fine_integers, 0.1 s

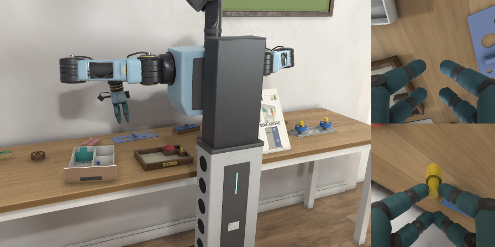R 506 -284 154, 13 11 -98, -63 77 0, 8, tips 19 -11 130, 19 13 130, -19 5 131, -19 -6 130. L 426 240 150, -5 -16 -99, 95 -32 0, 14, tips 18 15 131, 19 -16 131, -19 -15 131, -19 15 131. Base. Camera -1155 661 669, 86 -40 -32, -42 -91 2
50641,-28422,15350,-9987,28041,935,754,1862,-1113,13034,1857,1261,13042,-1857,493,13061,-1857,-601,13045,42640,23984,14995,24620,17736,-2000,1428,1842,1493,13090,1857,-1555,13124,-1857,-1480,13091,-1857,1522,13133,0,0,0

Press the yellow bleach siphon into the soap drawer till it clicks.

50624,-28374,15387,-9982,28033,921,0,1862,-157,12656,1857,-303,12354,-1857,-992,12270,-1857,857,12274,42622,24034,14984,24627,17740,-1984,1438,1843,1489,13080,1857,-1614,13084,-1857,-1444,13067,-1857,1456,13093,-709,4631,1230
